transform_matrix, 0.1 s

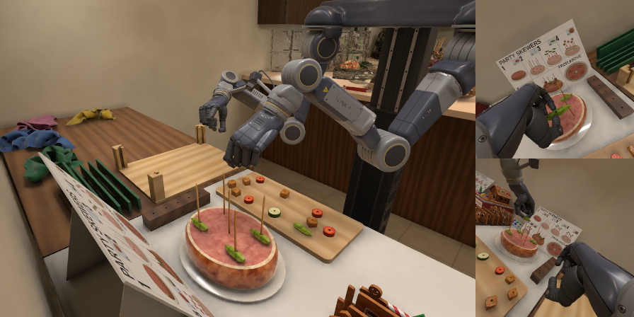R 439 -330 183, 32 37 -87, 85 30 44, 14, tips 17 27 106, 17 67 108, 6 43 74, -10 40 66, -21 39 59. L 573 -77 204, 0 -23 -97, -100 0 0, 4, tips 18 -33 107, 19 -59 109, 7 -44 67, -10 -42 60, -21 -40 54. Base. Camera 965 328 489, -62 -66 -43, -73 68 1
right matrix: -0.426 0.847 0.318 0.439 0.878 0.302 0.371 -0.330 0.219 0.437 -0.872 0.183; gripper: 0.014; thumb: 0.017 0.027 0.106; index: 0.017 0.067 0.108; middle: 0.006 0.043 0.074; ring: -0.010 0.040 0.066; little: -0.021 0.039 0.059
left matrix: 0.002 -1.000 -0.003 0.573 -0.974 -0.002 -0.226 -0.077 0.226 0.003 -0.974 0.204; gripper: 0.004; thumb: 0.018 -0.033 0.107; index: 0.019 -0.059 0.109; middle: 0.007 -0.044 0.067; ring: -0.010 -0.042 0.060; little: -0.021 -0.040 0.054
base: 0.000 0.000 0.000

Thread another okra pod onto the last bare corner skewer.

right matrix: -0.426 0.847 0.318 0.440 0.878 0.302 0.372 -0.330 0.219 0.437 -0.872 0.183; thumb: 0.017 0.026 0.106; middle: 0.006 0.044 0.073; ring: -0.010 0.041 0.065; little: -0.022 0.039 0.059
left matrix: 0.000 -1.000 -0.002 0.577 -0.974 0.000 -0.225 -0.081 0.225 0.002 -0.974 0.204; gripper: 0.000; thumb: 0.017 -0.035 0.104; index: 0.019 -0.055 0.107; ring: -0.010 -0.041 0.060; little: -0.021 -0.040 0.055
